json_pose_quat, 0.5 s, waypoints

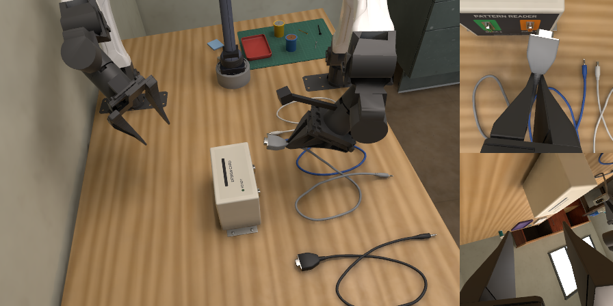R 355 -168 167, 51 59 -62, -63 75 19, 62. L 389 112 123, -5 -52 -86, -99 13 -2, 8. Camera 906 24 709, -65 -5 -76, 4 99 -10
{"right": {"position": [0.355, -0.168, 0.167], "rotation": [0.371, -0.270, 0.858, 0.230], "gripper": 0.062}, "left": {"position": [0.389, 0.112, 0.123], "rotation": [0.195, 0.632, -0.727, 0.185], "gripper": 0.008}}

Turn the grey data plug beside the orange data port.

{"right": {"position": [0.362, -0.090, 0.179], "rotation": [0.382, -0.419, 0.772, 0.287], "gripper": 0.058}, "left": {"position": [0.380, 0.084, 0.145], "rotation": [0.269, 0.599, -0.717, 0.235], "gripper": 0.000}}
